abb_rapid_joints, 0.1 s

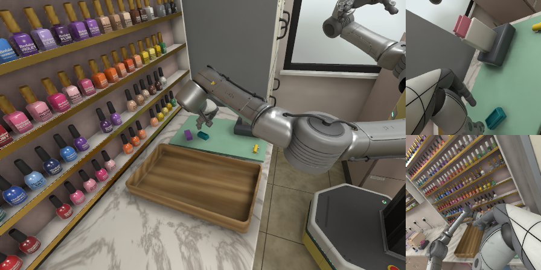R joints 94 56 -16 123 -86 75 -63, 332 15 437, -17 90 -40, 98 18 -1, 104, tips 9 -10 133, 25 112 135, 7 113 135, -11 113 131. L joints 82 62 -65 67 129 -71 -90, 772 297 89, 41 -12 -90, 21 98 -4, 18, tips 15 -26 134, 17 -75 135, 6 -47 80, -11 -44 71. Torso joints 502. Base. Camera 411 856 534, 44 -67 -60, -86 -50 -9
T_ROB_R: MoveAbsJ [93.5,56.3,-15.9,123.3,-85.5,74.5,-62.7], vmax, fine, tool0;
T_ROB_R: g_MoveTo 103.7;
T_ROB_R: Set_thumb [8.8,-10.0,133.1];
T_ROB_R: Set_index [24.9,112.3,134.9];
T_ROB_R: Set_middle [6.5,112.7,135.3];
T_ROB_R: Set_ring [-11.4,113.1,131.3];
T_ROB_L: MoveAbsJ [82.5,61.8,-64.6,67.4,128.9,-70.6,-90.4], vmax, fine, tool0;
T_ROB_L: g_MoveTo 18.4;
T_ROB_L: Set_thumb [14.6,-26.3,133.7];
T_ROB_L: Set_index [16.7,-75.1,135.4];
T_ROB_L: Set_middle [6.4,-46.8,80.1];
T_ROB_L: Set_ring [-10.5,-43.8,71.3];
Set_torso [502.5];
Set_base [0.0,0.0,0.0];

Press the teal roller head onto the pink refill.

T_ROB_L: MoveAbsJ [81.3,61.3,-64.4,67.5,128.4,-69.7,-90.9], vmax, fine, tool0;
T_ROB_L: g_MoveTo 18.3;
T_ROB_L: Set_thumb [15.0,-26.8,133.8];
T_ROB_L: Set_index [16.5,-74.9,135.4];
T_ROB_L: Set_middle [6.2,-46.8,79.5];
T_ROB_L: Set_ring [-10.6,-43.8,71.4];
Set_base [0.3,-0.1,0.0];
